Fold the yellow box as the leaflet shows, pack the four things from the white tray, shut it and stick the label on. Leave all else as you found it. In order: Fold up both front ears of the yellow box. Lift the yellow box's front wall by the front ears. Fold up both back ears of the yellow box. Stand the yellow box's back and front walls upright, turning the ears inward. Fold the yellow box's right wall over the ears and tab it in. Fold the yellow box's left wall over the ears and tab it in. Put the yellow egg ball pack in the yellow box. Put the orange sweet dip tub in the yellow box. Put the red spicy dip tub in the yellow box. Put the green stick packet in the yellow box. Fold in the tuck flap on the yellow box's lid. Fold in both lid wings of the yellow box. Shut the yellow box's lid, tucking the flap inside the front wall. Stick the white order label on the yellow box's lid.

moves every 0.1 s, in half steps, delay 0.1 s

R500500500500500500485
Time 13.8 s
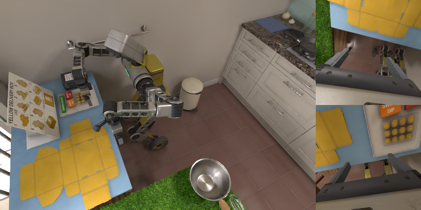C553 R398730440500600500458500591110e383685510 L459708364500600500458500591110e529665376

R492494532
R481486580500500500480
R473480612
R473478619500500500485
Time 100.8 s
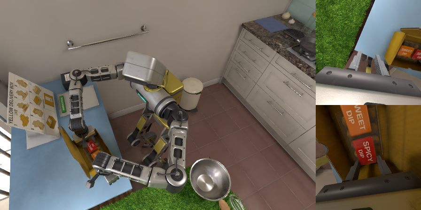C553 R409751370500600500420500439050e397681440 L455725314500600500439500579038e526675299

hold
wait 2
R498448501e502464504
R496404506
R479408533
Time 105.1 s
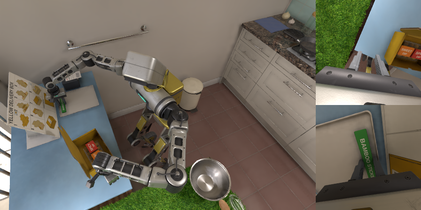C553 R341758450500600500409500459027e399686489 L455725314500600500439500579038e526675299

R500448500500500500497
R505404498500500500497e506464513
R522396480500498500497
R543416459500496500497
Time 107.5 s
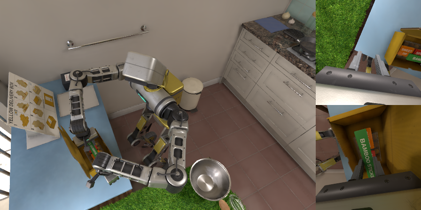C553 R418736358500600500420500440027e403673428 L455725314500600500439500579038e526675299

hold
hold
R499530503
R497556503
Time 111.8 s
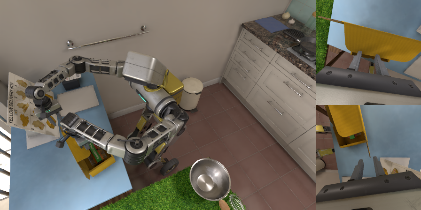C553 R377708380513598486420502440029e396668453 L421710348500600500439500580038e487660321

L558486499500502500497
L569474479502522504500
L563480449502548505500e575496452
L557486430503572507500
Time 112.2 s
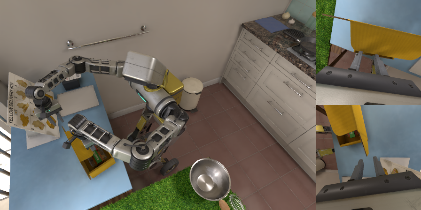C553 R377708380513598486420502440029e396668453 L430709346498600500445499584035e495660314

L550486426503588512500
L532490423503594512500
L508498418503598512496
L477506423503596512500e503524492
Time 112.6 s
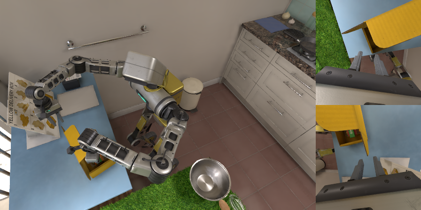C553 R377708380513598486420502440029e396668453 L440706330492600506504495600035e512665304

L455512432501594513500e476518504
L451512447500582511500e459516511
L456510458500566509500e458514514
L472506475501540506500e472506510
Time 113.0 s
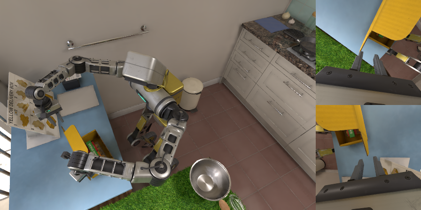C553 R377709380513598486420502440029e396668453 L433708315490598515567496574031e508670304

L491502493499516503500
L498500501
hold
R500502500 L500502500
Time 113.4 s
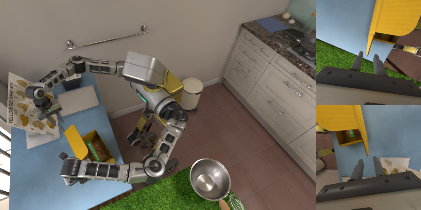C553 R377709380513598486420502440029e396668453 L429708312490598517580498560031e505671306

R507518495499500503500 L502518499499500503500
R513538490495500504500 L503538497498500505500
R514542487495502504500e497512512 L501542497497500503500
R511532491497502503471 L500532500497500503469
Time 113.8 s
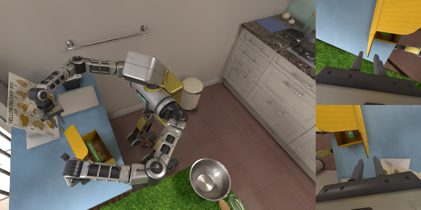C553 R378711379512598486420501440029e395670454 L429711312489598516580499560031e506673304

R507516495 L501518502
hold
hold
R502502499500502500500 L502500499500498500500
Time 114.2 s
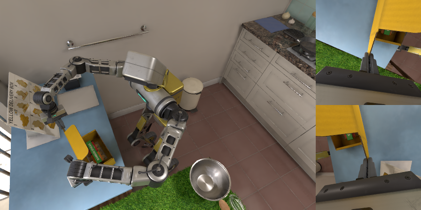C553 R380717377510598484420498440002e395671455 L429717312487598514580502560002e508675303

R516502506498528501500 L511500510499472503500
R533504516496560502500 L524502525498440505500
R547504517495578502500e502488549 L529502537498420505500e549488487
R550506511494586501500e504482535 L525504543501414506500
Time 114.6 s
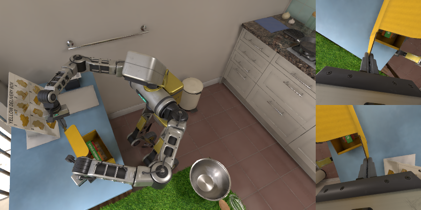C553 R383717379505598480409496460002e395671460 L432717314482598510564504576002e513675302

R552506504494588501500e505482515 L516504547502414505500
R551506497493586499500e504480500 L509504551503414507500
R550506489491586500500 L501504552503414507500
R547506482491588500500 L494504551503414507500
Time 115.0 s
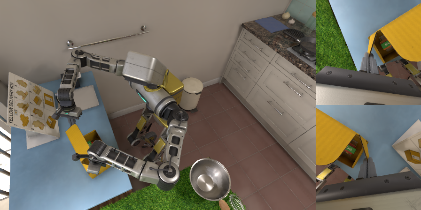C553 R394718381489597477403495524002e396666465 L437718324475597496503505600002e518672301

R541506473490586498500 L486504548506416508500
R537506471488582499500e509480441 L481504546507418510500
R529510481486558504500e508482464 L488508533499444513500
R518514496485526511500 L502512521492476517500
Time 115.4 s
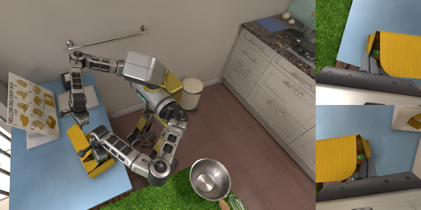C553 R404719376475595481438499578002e397662455 L435719334475595482442500581002e508669304

R515522509483506521500 L511520515485494522500
R515530515480500528500 L515528515480500528500
R517534514477500532500 L517532514477500532500
R516534512478500529500 L516532512478500529514
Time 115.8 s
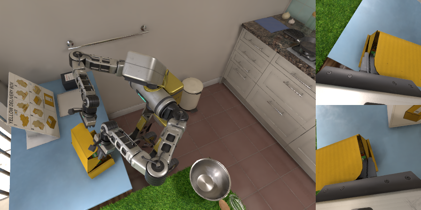C553 R407722376462589474447502585002e397662455 L436722337464589470433498575002e509670304

R512522508485500520500 L510522509485500520500e495510498
R505508502 L504508505
L511484510
L522466516501502497500
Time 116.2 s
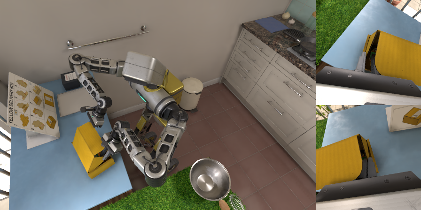C553 R410728378446575462446504584002e397665453 L439728340448575459434496575016e508672304

L535468491505518476500
L544482457509538450500
L535466454515556450500
L517436473520566461500
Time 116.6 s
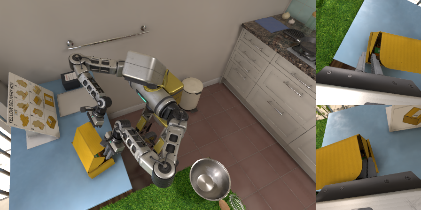C553 R410728378446575462446504584002e397665453 L446722337459585468445505584016e518668302

L503420486522574466500
L488418497524582465500
L465434511526584465509
L440470528526582465500
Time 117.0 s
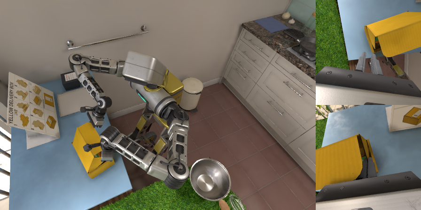C553 R410728378446576462446504584002e397665453 L447706333476597502498498600016e524665301

L427500538525578467538e362502549
L432510539520568472500e371506560
L439510531516556476500e384510570
L447514529515552478509e394506581
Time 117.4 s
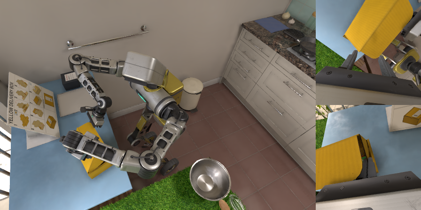C553 R410728378447576462446504584002e397664453 L433702340510596525550473583063e497665311

L461538536515548480500e414508579
R499502498500500500514 L477558538512542484500e436522563
L493550525507524491500
R503498501 L502530510
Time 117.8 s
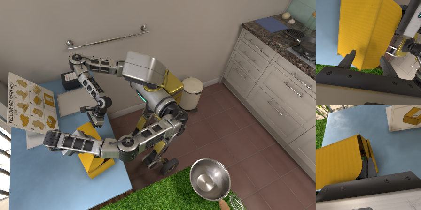C553 R410728378446576462446504584013e397664453 L425710348535590528570455556072e477668328

R515480509 L505516502
R520464520504498498500 L503512501500500500500
R497470538524482490500e507466560
R468484551543462479500e508472593
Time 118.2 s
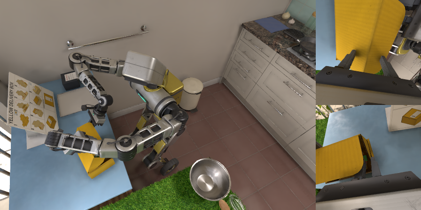C553 R413724380447576463445503584016e397662454 L425714350537589527571454553072e477670328

R431504528533446486500e501508598
R402520490510434498500e497538582
R394530472501432506500
R399528463497434508500
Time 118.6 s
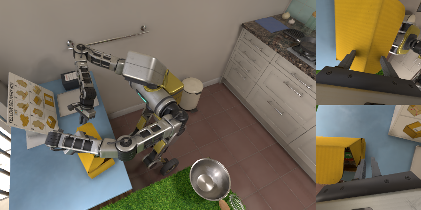C553 R399724385468588464418494557016e398663474 L425714350537589527571454553072e477670328

R413530451497436508510
R428534435497438508500
R442536423497438508532
R455538411495438509500
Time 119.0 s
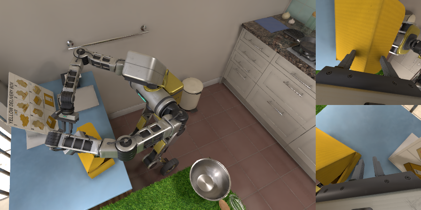C553 R379731375485585450401490513026e396671473 L425714350537589527571454553072e477670328

R468538403497436508530
R503534396497430508500
R538528392497430508519
R565520393496448506500
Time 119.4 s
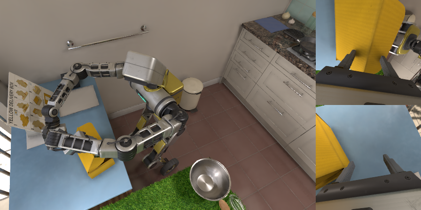C553 R372739355506584446408484465084e394683452 L425714350537589527571454553072e477670328

R579514400497468503500
R571508419499484503500
R556506438 L502500499
R532504464
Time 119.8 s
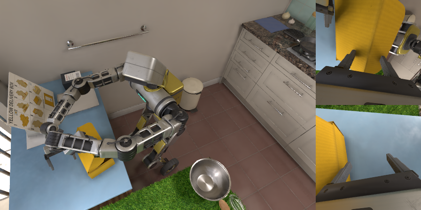C553 R387742334519583448421481441102e401689430 L425714350537589527571454553072e477670328

hold
hold
hold
hold
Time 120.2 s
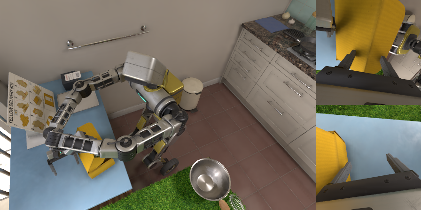C553 R391743329519583448421481441102e403690426 L425714350537589527571454553072e477670328

hold
R502500505 L497502499498500501500
R506500508 L496504500495500504500
L496508502488500516500
L498514501480500528493
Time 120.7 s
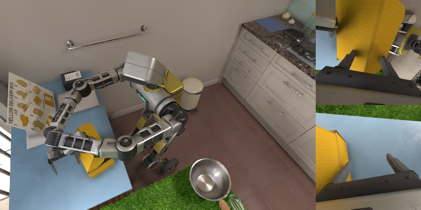C553 R391743330519583448421481441102e402690427 L425714350535590526572456554072e477670328

L503516501476500535500
L503516501474500535492e544474466
Re500492500 L501518502472500536500e541472473
L501520502472500536490e536478478
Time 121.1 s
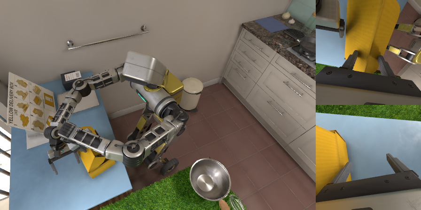C553 R391743330519583448421481441102e402690428 L425717350512599509579485559058e486665320

R500500500 L503522501471500539493e533480481
L505524502471500539493
L509526507473500534500
L513528510476500530500
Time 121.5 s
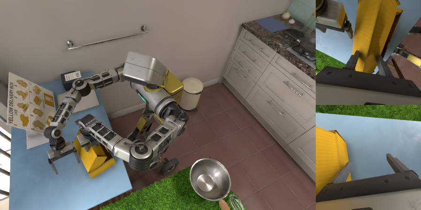C553 R392742330519583448421481441102e402689428 L425721350482598487578522559048e493661315

L513530510479500527500
L512530508480500524500
L509530507481500521500
R493498505500500500487 L509528505485502520500
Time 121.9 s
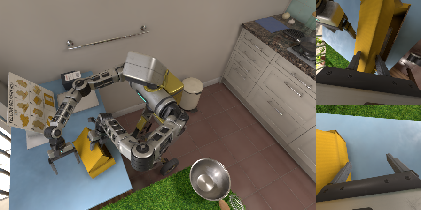C553 R392743330519583448421481441102e402689428 L428727353462588471570548553043e494659315

R465484530 L506528504488502516500
R439468559500500500475 L506526504492500508503
R430466581 L508520503511498480500
R434474590503500501463e475482572 L511514506530498454500e510504489
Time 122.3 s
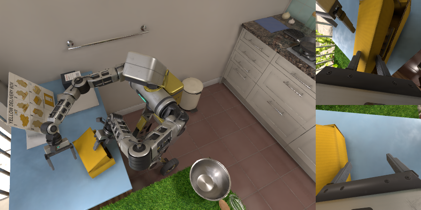C553 R384739337519583448421481441102e399688433 L430732354450579464563561547047e492661316

R440478594509502507500e480472570 L515516509537500449500e507510491
R448478595516504512487e487466565 L516522512535500454512
R463478601522506516500 L516524512529500461500
R477480608523506518500 L513522510525500467506
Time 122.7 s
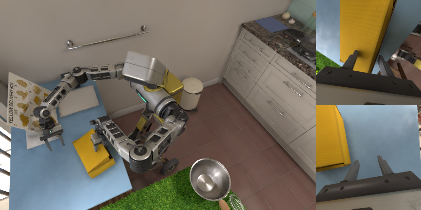C553 R371733358513587453421480441052e395682449 L433735356480597485577526558060e493664314

R492482611523506518500 L509522507519500474500
R500482611523506518500 L504520505514500483500
R503482612523506518500e510468578 L503516501509500490500
R503484612524506516497e516470576 L501504497
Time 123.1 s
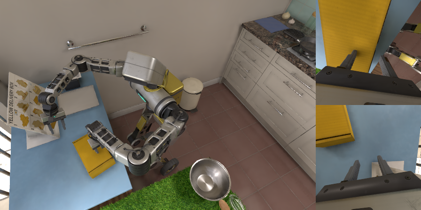C553 R369729382498595468421479442052e394675467 L435740357498600499580502560066e491670314

R503484612524506516500 L500464485
R505484611521506517500 L497426464499500498476
R507492617510508518500 L495430434e533472486
R511504620499508518500 L493454409500500500467e538484481
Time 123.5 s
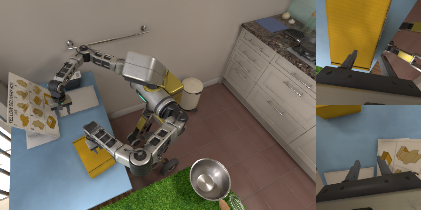C553 R370725407484598485421478442049e399671485 L435732354500600500580500560049e494667313

R511508620493508518500 L490470397e535496480
R513508619490508517500 L493476398500500500484e528500484
R513508619490508517500 L495482413
R512508622492508517500 L495486433
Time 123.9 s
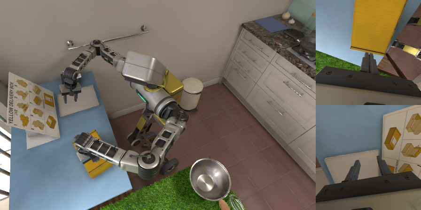C553 R372726434470594482422465448049e413680511 L433724332500600501580500560000e501665309

R512508622492508517500 L497492462
R513510621493508518500e634574562
R512508622491510519500
R511508620490510517500
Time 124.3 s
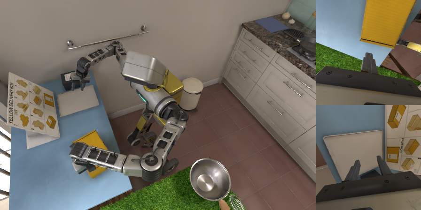C553 R375728457458588478424453455049e441695530 L432722323500600500580500560000e503666308

R504510620492508517500e631548510
R494514621492508517500e612546497
R479520616490508517500e579540487
R465522609490508517500e546532486
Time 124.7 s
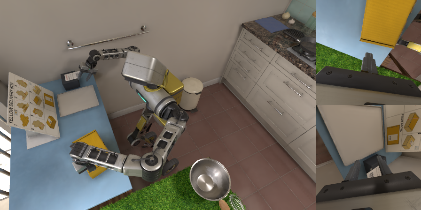C553 R376730487443578475430438464049e469707532 L432722323500600500580500560000e503666308

R462522584493508514500e519524489
R468518557496506511500e504518494
R482508530
R495502509
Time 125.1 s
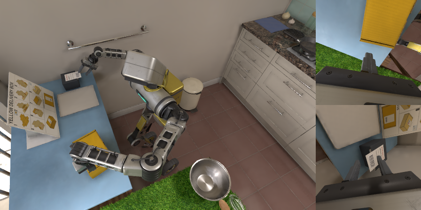C553 R369735506434570474436429472049e475713530 L432722323500600500580500560000e503666308

hold
hold
hold
R482512495
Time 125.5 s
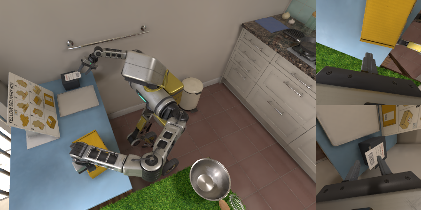C553 R369735507433570474436428472049e475713530 L432722323500600500580500560000e503666308

R465522489501500502500
R464518487
R474508490500500500460
R487502495500500500460
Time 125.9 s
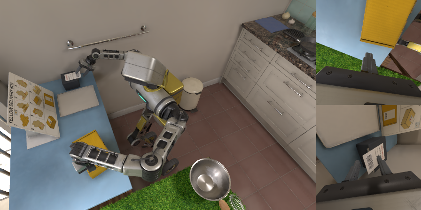C553 R364738506433569474437428472049e470712530 L432722323500600500580500560000e503666308

R497500499500500500460
R500500500
R506500499e501504497
R515466480e498496501
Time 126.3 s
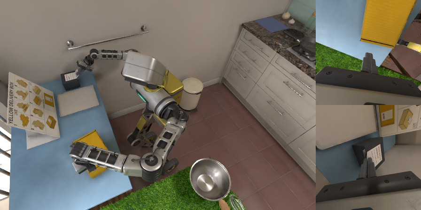C553 R360737504432568474438427472000e468712530 L432722323500600500580500560000e503666308

R528428453e493486505 L500500500
R536430423e492482506
R536460402e485486505
R526478388e464486503
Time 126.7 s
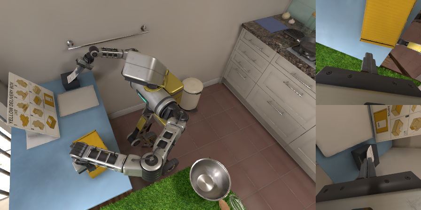C553 R365726495432569474437428472000e467710531 L432722323500600500580500560000e503666308

R512482381e437480501
R498482381e411468497
R492486381e395456489
R487486381e382442475
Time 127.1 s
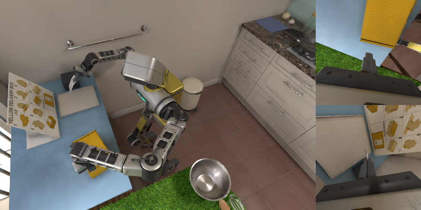C553 R368722469433569475437428472000e454705531 L432722323500600500580500560000e503666308

R487486381e378430461
R487486381e381424447
R487488381
R498488381
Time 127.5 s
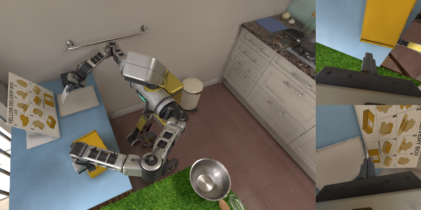C553 R365719443433569475437428472000e428691523 L432722323500600500580500560000e503666308

R512490381
R533492385e426428395
R551496393500498500500e441436395
R569500404500492504500e456452399
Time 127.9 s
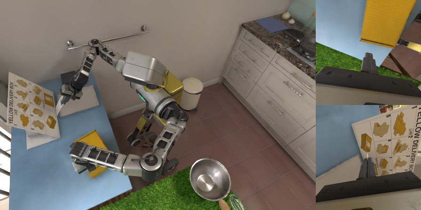C553 R368717417433569475436428472000e407673503 L432722323500600500580500560000e503666308

R582504412501486508500e466464401
R588504416502482510500e472468396
R588504416502482510500e479476387
R586504417500482511500e489478380
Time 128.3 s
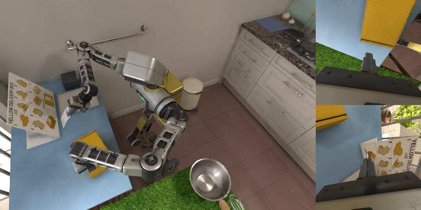C553 R384717397431566470443425465000e399664480 L432722323500600500580500560000e503666308

R586504417502480510500e501480377
R588504416502480510500e511486375
R586504417502482510500e522492375
R586504417502482510500e532494379
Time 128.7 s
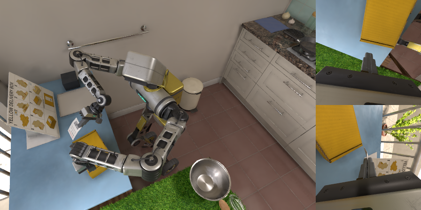C553 R404718378431561461455422457000e398660452 L432722323500600500580500560000e503666308

R585504419501484508500
R570504435
R550504454
R525502476
